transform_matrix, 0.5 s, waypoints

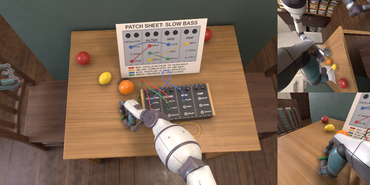R 610 -300 1, -24 39 -89, 85 53 0, 14, tips 24 34 133, 26 83 136, 9 54 92. L 648 152 250, 58 -50 -64, 65 76 0, 12, tips 24 -35 133, 26 -81 135, 9 -55 93. Base. Camera 332 -433 1154, 34 7 -94, 19 -98 0
right matrix: -0.470 0.850 -0.238 0.610 0.756 0.526 0.390 -0.300 0.457 0.003 -0.890 0.001; gripper: 0.014; thumb: 0.024 0.034 0.133; index: 0.026 0.083 0.136; middle: 0.009 0.054 0.092
left matrix: -0.491 0.647 0.583 0.648 0.417 0.762 -0.495 0.152 -0.765 0.000 -0.644 0.250; gripper: 0.012; thumb: 0.024 -0.035 0.133; index: 0.026 -0.081 0.135; middle: 0.009 -0.055 0.093
base: 0.000 0.000 0.000

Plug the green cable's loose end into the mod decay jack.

right matrix: -0.457 0.859 -0.231 0.609 0.766 0.512 0.389 -0.298 0.453 0.001 -0.892 -0.010; thumb: 0.024 0.034 0.134; index: 0.025 0.082 0.136; middle: 0.009 0.054 0.093
left matrix: -0.490 0.648 0.583 0.647 0.417 0.762 -0.496 0.152 -0.766 0.000 -0.643 0.250
